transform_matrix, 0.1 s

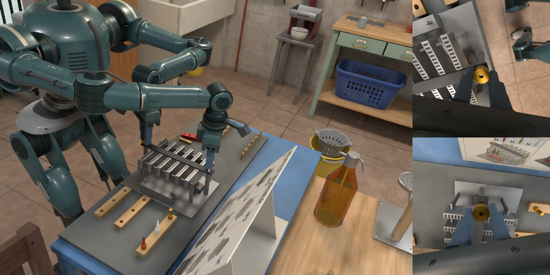R 583 -31 148, 0 0 -100, 35 -94 0, 25. L 355 -32 134, 0 0 -100, -86 51 0, 23. Base. Camera 901 -760 759, -35 75 -56, 87 48 10
right matrix: 0.939 0.345 0.002 0.583 0.345 -0.939 -0.002 -0.031 0.001 0.003 -1.000 0.148; gripper: 0.025
left matrix: -0.511 -0.860 0.005 0.355 -0.860 0.511 0.000 -0.032 -0.002 -0.004 -1.000 0.134; gripper: 0.023
base: 0.000 0.000 0.000

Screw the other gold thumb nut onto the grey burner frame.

right matrix: 0.939 0.345 0.002 0.583 0.345 -0.939 -0.002 -0.032 0.001 0.002 -1.000 0.146; gripper: 0.000
left matrix: -0.510 -0.860 0.005 0.355 -0.860 0.510 0.000 -0.032 -0.003 -0.004 -1.000 0.131; gripper: 0.000
